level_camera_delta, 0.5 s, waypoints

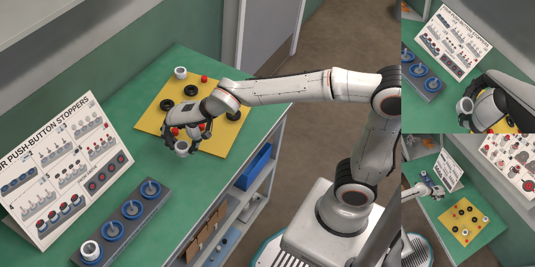R -56 1060 910, -1 100 1, -91 -2 41, 41, tips 21 34 177, 34 97 178, 9 97 178, -14 60 80, -31 60 72. Base. Camera 1201, 0 74 67, 100 0 0

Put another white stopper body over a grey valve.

R377500348499514501485t501513498i499494499m500495499r500500500l501500500 B500500500
